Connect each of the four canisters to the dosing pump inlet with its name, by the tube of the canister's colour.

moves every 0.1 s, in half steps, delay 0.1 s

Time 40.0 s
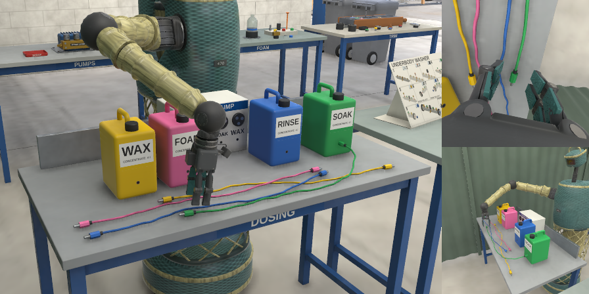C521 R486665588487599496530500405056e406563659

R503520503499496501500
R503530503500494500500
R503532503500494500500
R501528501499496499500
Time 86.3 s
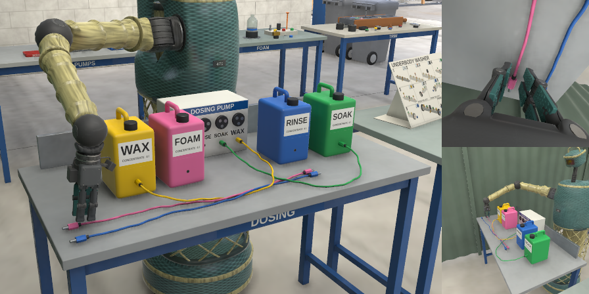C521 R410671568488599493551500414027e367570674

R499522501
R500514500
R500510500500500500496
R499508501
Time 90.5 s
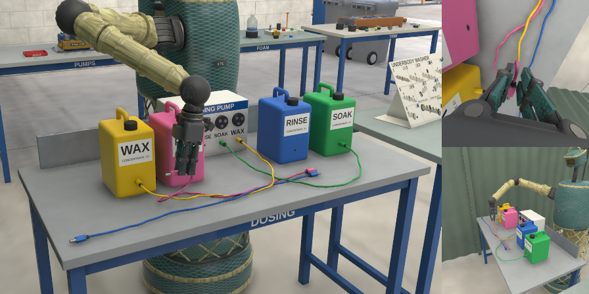C521 R474652607487599495535499406016e384554668

R497508517501538501500
R507508513500538500500
R514508511500538500500
R518506510500538500500
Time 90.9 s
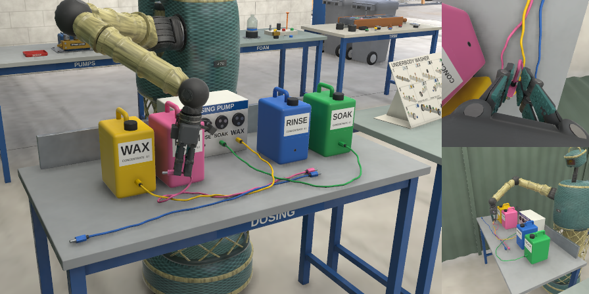C521 R474654610486599499510500401016e385554668

R527506507500538500500
R535506504500538500500
R541504501500538500500
R544504501500538500500
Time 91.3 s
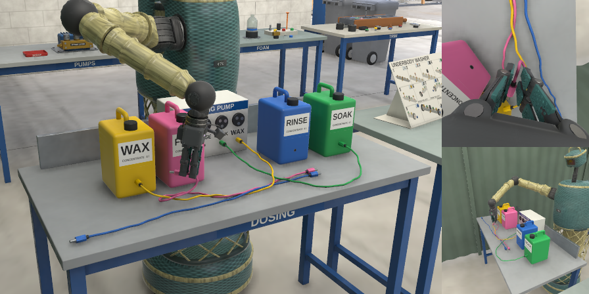C521 R480656611486599503477500403016e393553665

R542506503500538500500
R535510507499538499500e528508489
R527510510499538499500e520508491
R518512513500538500500e510506496
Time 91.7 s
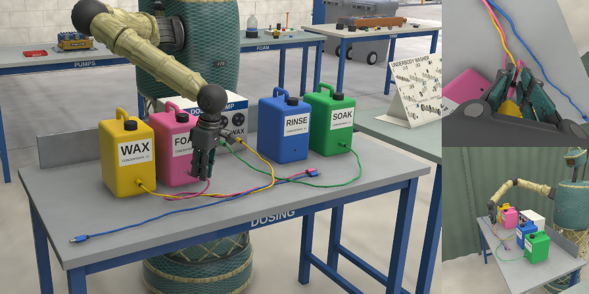C521 R488658612488599507450500413016e400554663

R513516518500538500500
R504518524500538500500
R496520527500538500500
R487520530500538500500
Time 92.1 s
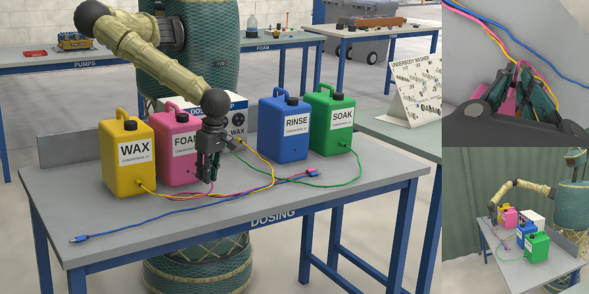C521 R491661616490599510430500429016e400554663

R486520531500534500500
R490512518500520500500
hold
R501500501
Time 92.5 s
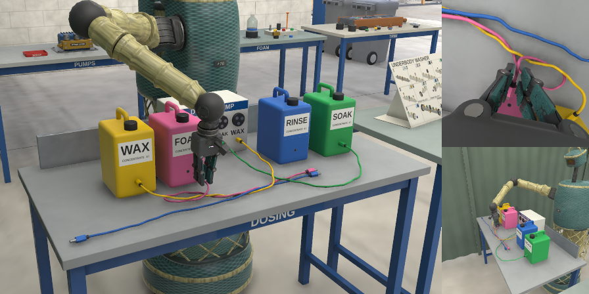C521 R488665621492599512415500447016e396555664

R501500501500500500500
hold
R497498503
R486500509
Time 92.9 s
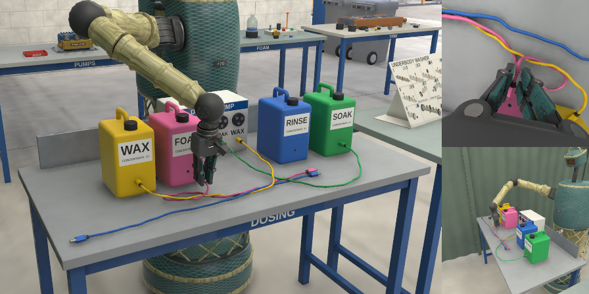C521 R488665621492599512415500447016e396555664

R476502516
R480500517
R486498514
R493498513
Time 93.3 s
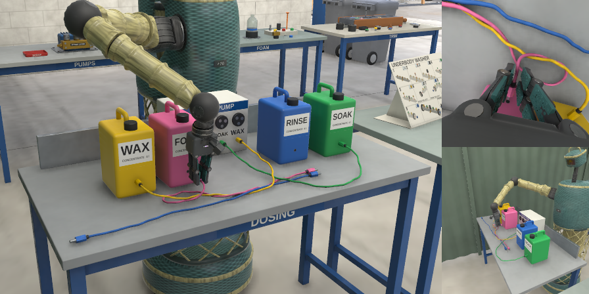C521 R484665624493599512415500447016e391555665

R496500513
R496500510
R496500510
R494500511
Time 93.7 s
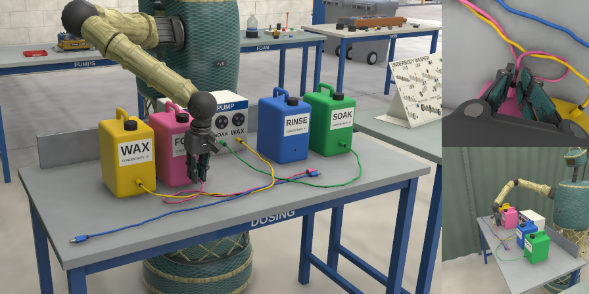C521 R482665625492599512415500447016e390555666

R493500513
R492500514
R493500513500500503500
R496502513496500513500
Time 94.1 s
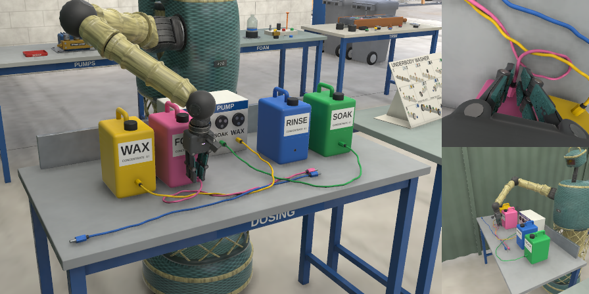C521 R482665627493599511415500447016e388554667

R499502513490500521500
R496500513487500527500
R496500513492500520500
R492502511507500499500
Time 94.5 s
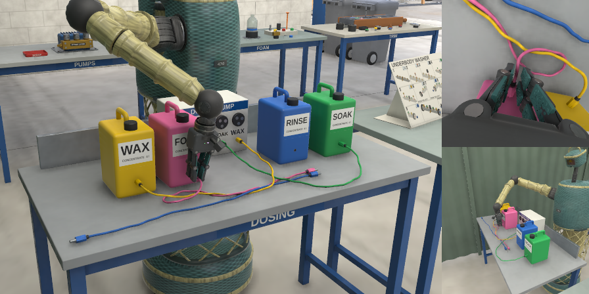C521 R482665627481598503416485447016e395550665

R489502511518502479500
R489502511523502472500
R489502511523498472500
R492504511523498472500
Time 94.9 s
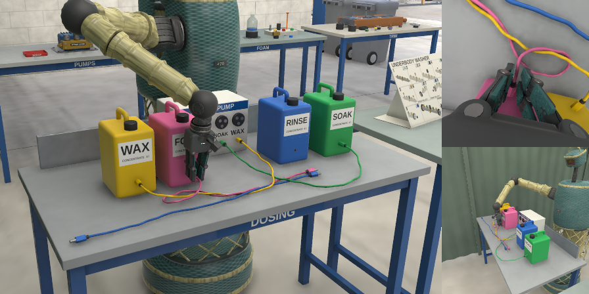C521 R481665628494599513415502447016e385556667

R492502511517498477500
R493502513503498500500
R497502514490498524500
R499502516484498535500
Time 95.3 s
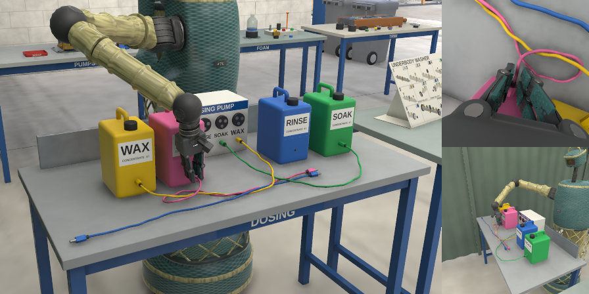C521 R480665628505598520416515448016e381559668

R497502517484500535500
R494502517484502533500
R493502516487502527500
R496502513501500507500
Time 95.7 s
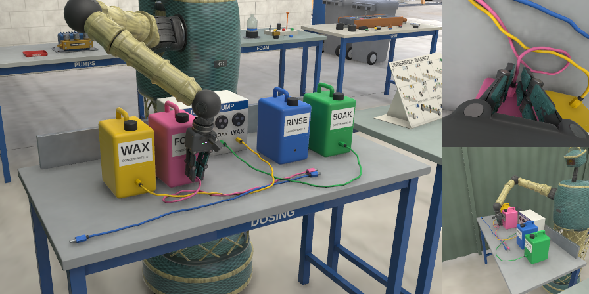C521 R481665629482598506416488447016e394550666

R494502511513500487500
R490502513517500477500
R489502511517500480500
hold
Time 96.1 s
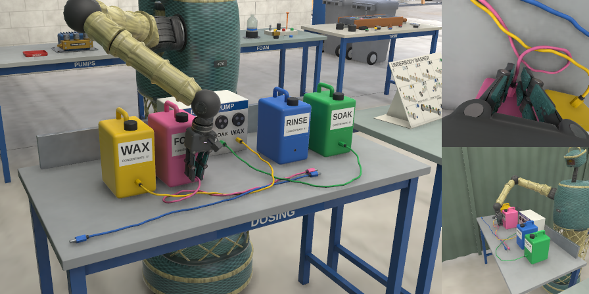C521 R480665629489599511415496447017e388553667

R497502508504500499500
R499500507
hold
hold
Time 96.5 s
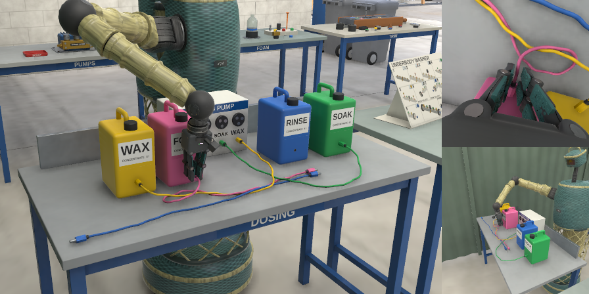C521 R480665629491599514415500447016e388553667

R500500503499500499500
R503500500497500497500
hold
hold
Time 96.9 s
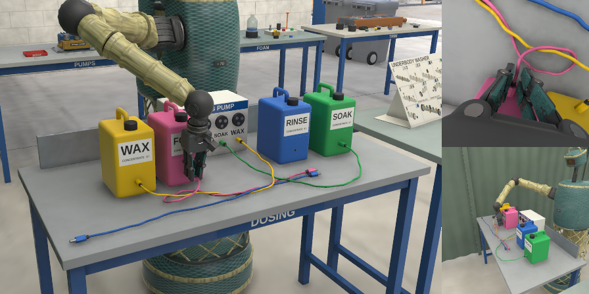C521 R480665629492599513415500447016e387554667

hold
R501500501500500500500
hold
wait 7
R501498501500500500513
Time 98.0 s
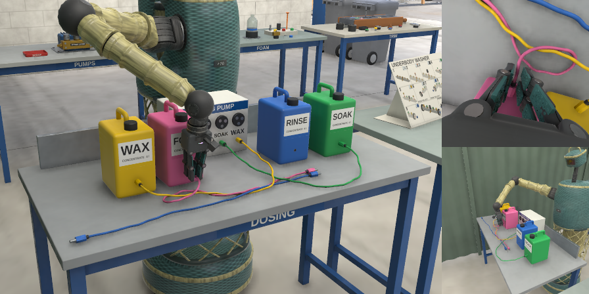C521 R480665629492599513415500447016e387554667

hold
hold
hold
R500498500
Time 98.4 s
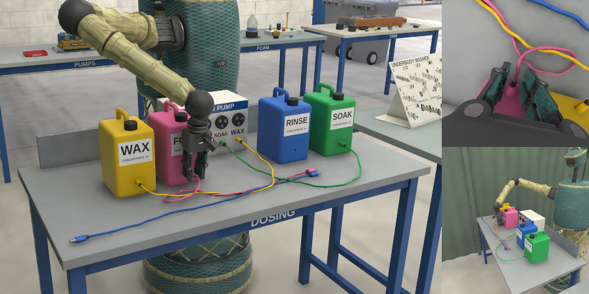C521 R480665630492599513415500447030e387554667

R501492499499500499500
R503484497
R506476494
R507464490500500500531
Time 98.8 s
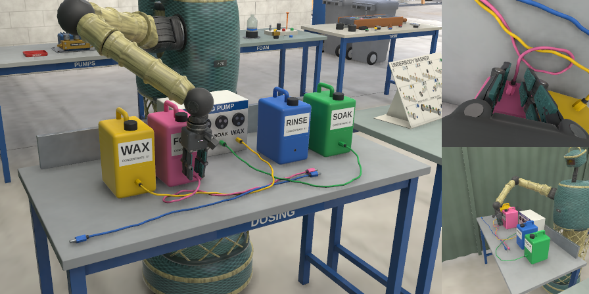C521 R480662629493599512415500447030e387552668

R510446487
R508426489497500500500
R506410494496500499500
R503400500497500497500
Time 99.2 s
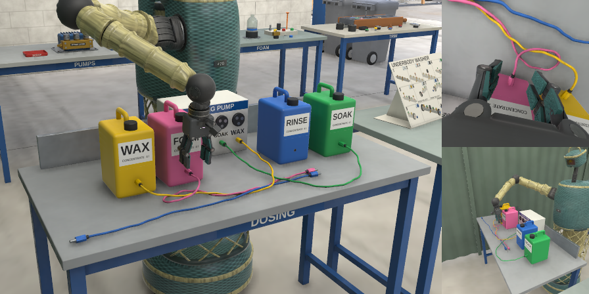C521 R482647626493599511415500447061e385547670

R501398501497500497500
R501398501496500499500
R501398501496500499500
R499398507
